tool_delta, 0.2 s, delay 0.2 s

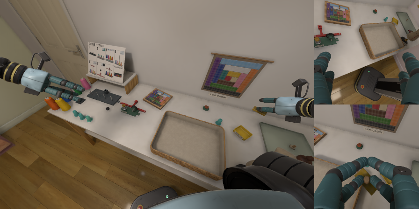R 467 336 314, 4 68 73, 100 0 -6, 0, tips 19 -5 131, 19 8 131, -19 12 131, -19 -12 132. L -311 263 315, 70 68 24, 63 -41 -66, 112, tips 19 66 131, 19 -66 131, -19 -66 131, -19 66 131. Base. Camera 698, 0 73 68, 100 0 0

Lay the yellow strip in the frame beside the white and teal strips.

R500499500t500502499i500496498m500493498r500507497 L499499499 B578595507
